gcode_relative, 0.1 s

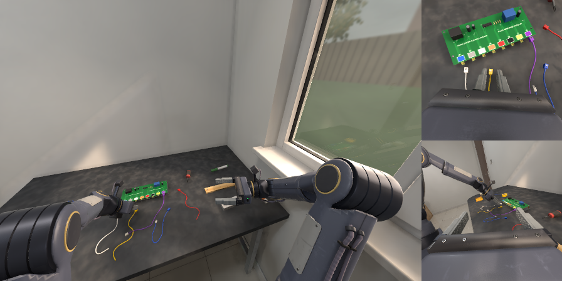R 425 -230 206, 42 91 -7, 90 -42 -12, 110. L 627 130 47, 49 -31 -82, -53 -85 0, 21. Camera 57 -37 648, 82 -35 -46, -40 -92 0

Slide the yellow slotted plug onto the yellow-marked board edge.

G4 P0
